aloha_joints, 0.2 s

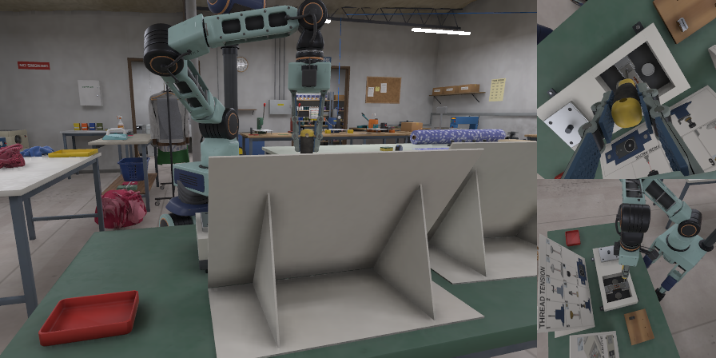R joints 65 61 107 104 -58 98 -84, 451 -41 248, -1 0 -100, 76 65 -1, 31. Torso joints 358. Base. Camera 960 -654 318, -71 68 -20, 69 72 0
[1.131, 1.072, 1.870, 1.818, -1.006, 1.711, -1.474, 0.22, 0.358, 0.000, 0.000, 0.000]

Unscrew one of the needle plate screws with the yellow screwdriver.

[1.158, 1.003, 1.839, 1.816, -0.956, 1.657, -1.201, 0.00, 0.358, 0.000, 0.000, 0.000]
